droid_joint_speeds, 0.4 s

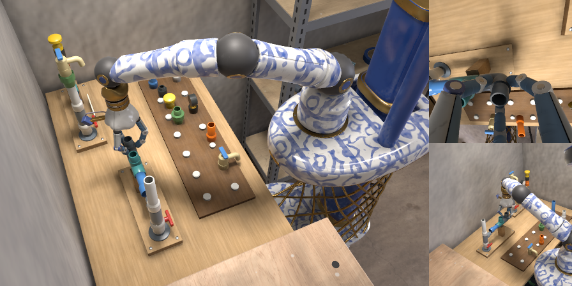R joints -8 56 -46 74 46 70 86, 602 -144 147, 1 11 -99, -64 -77 -9, 28, tips 0 -23 146, 17 9 146, -20 10 146. Torso joints 554. Base. Camera 681 648 1091, -25 -58 -78, -91 40 0

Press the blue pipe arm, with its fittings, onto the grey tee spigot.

[-0.02, -0.02, 0.03, 0.04, 0.01, -0.02, -0.03, 0.91, 0.000, 0.000, 0.000, 0.000, 0.000, 0.000, 0.000, 0.000, 0.000, 0.000, 0.000, 0.000, 0.000]
